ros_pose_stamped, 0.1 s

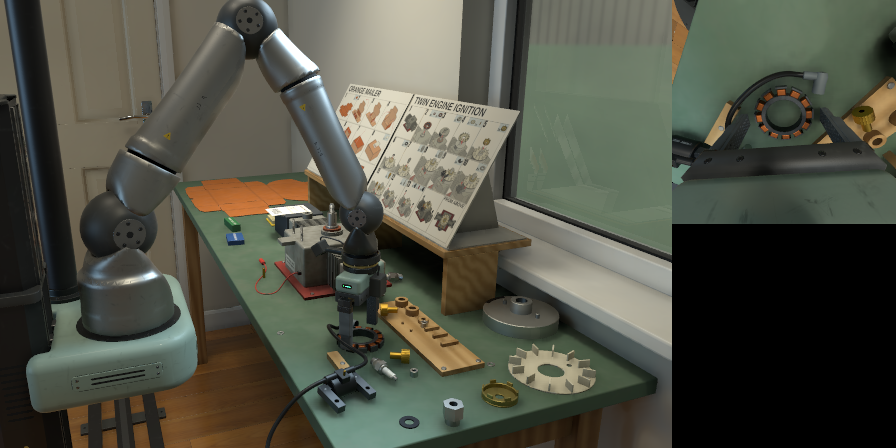R 436 -47 27, 0 0 -100, 73 68 0, 102. Base. Camera 42 -991 539, 33 90 -29, 94 -35 0
pose: {position: {x: 0.4356, y: -0.0468, z: 0.0269}, orientation: {x: -0.399, y: -0.917, z: 0.001, w: 0.002}}
gripper: {position: 0.1021}
base: {forward: 0.0000, left: 0.0000, turn_left: 0.000}

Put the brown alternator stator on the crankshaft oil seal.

pose: {position: {x: 0.4357, y: -0.0470, z: 0.0159}, orientation: {x: -0.398, y: -0.918, z: 0.000, w: 0.001}}
base: {forward: 0.0000, left: 0.0002, turn_left: 0.000}
